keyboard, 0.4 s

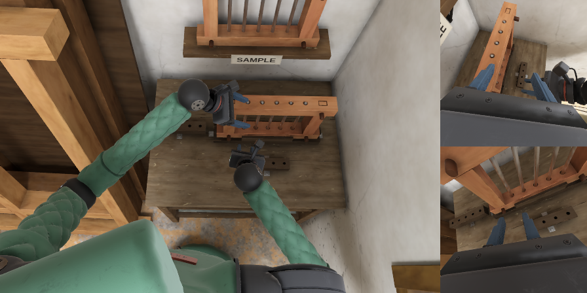R 94 1071 395, 4 72 70, 98 11 -16, 36. L 81 910 460, 73 68 8, 4 8 -100, 78. Base. Camera 1271, 0 94 35, 100 0 0

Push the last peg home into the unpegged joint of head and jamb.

R> d13 f7 s9 k1 e3 l5 L> a36 r10 s31 k1 q1 l1
